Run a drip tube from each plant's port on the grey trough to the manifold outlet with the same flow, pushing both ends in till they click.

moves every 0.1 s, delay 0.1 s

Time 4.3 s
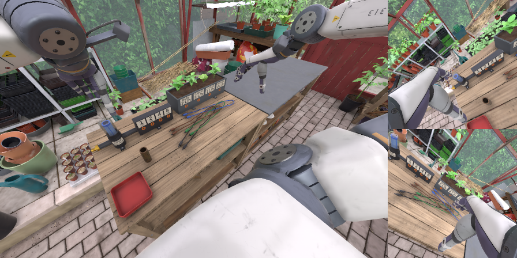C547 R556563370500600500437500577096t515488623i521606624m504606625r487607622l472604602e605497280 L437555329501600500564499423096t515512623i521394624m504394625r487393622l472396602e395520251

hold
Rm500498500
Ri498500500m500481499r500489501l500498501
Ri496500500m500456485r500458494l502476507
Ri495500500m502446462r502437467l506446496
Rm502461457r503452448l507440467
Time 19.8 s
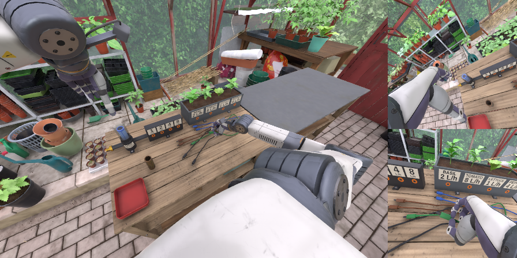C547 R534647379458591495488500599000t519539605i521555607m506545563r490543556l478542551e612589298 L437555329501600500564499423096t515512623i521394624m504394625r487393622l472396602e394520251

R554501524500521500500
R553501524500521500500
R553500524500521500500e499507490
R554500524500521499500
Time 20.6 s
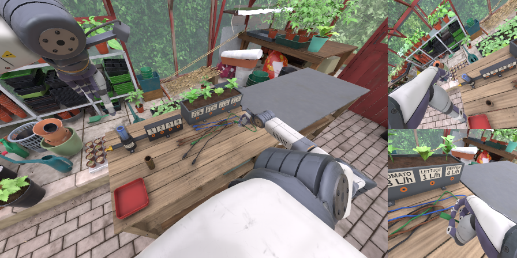C547 R579647399461590519546501589000t519539605i521555607m506545563r490543556l478542551e611597289 L437555329501600500564499423096t515512623i521394624m504394625r487393622l472396602e395520251

R542502530500521499500e490506518
R529503536501521499500e484508528
R516506542501521500500
R502509547500522500500
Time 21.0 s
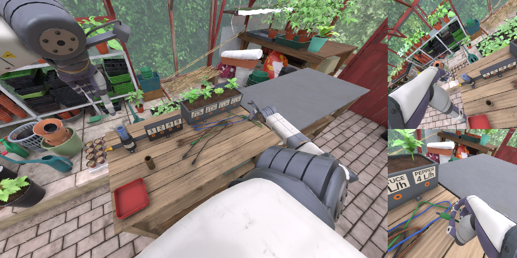C547 R592649413468590529569501572000t519539605i521555607m506545563r490543556l478542551e605600299 L437555329500600500564500423096t515512623i521394624m504394625r487393622l472396602e394520251

R492510552500522500500
R486509552500520499500e456504556
R486508549500518499500e453499553
R489505540500515499500
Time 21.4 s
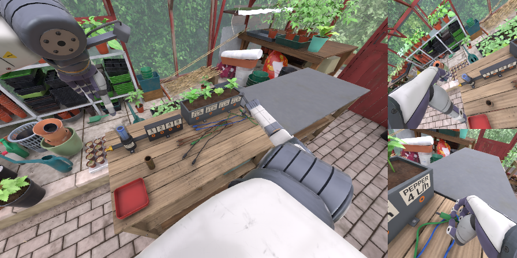C547 R589653430476590536584501554000t519539605i521555607m506545563r490543556l478542551e593602314 L437555329500600500564500423096t515512623i521394624m504394625r487393622l472396602e395520251

R490504531500512499500
R493503520500508499500
hold
R499501502
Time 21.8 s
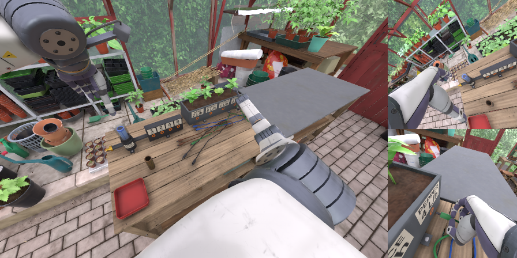C547 R587654442482591538591501541000t519539605i521555607m506545563r490543556l478542551e578601329 L437555329501600500564499423096t515512623i521394624m504394625r487393622l472396602e395520251

hold
R500500500
R500500501501500500500
R499504504501502500500
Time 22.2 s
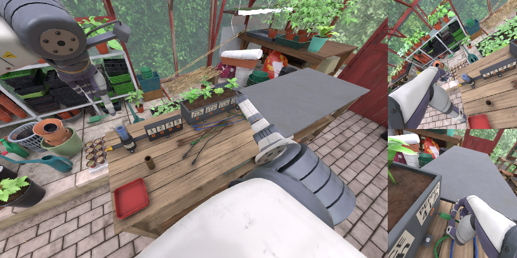C547 R586654442483591539591500540000t519539605i521555607m506545563r490543556l478542551e576601330 L437555329501600500564500423096t515512623i521394624m504394625r487393622l472396602e394520251

R498508506501503500500
R496507508501503500500
R496503508
R497497506500501500500
